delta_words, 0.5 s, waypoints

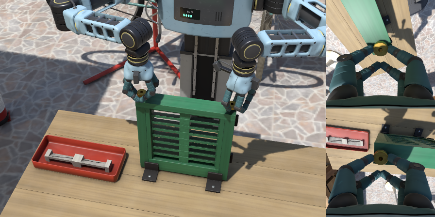R -81 882 971, 0 100 0, 99 0 -11, 23, tips 18 -19 130, 19 20 131, -19 6 126, -19 -6 126. L 203 882 920, 0 100 0, 61 0 80, 23, tips 19 19 130, 19 -20 131, -19 -6 127, -19 6 127. Base. Camera 1987, -1 69 72, 100 2 0

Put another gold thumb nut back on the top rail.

R left 2 away 1 cw 8 close 15t500514495i500477491m500493496r500507496 L left 1 near 2 cw 8 close 15t500486495i500523490m500509495r500491495 B500500500
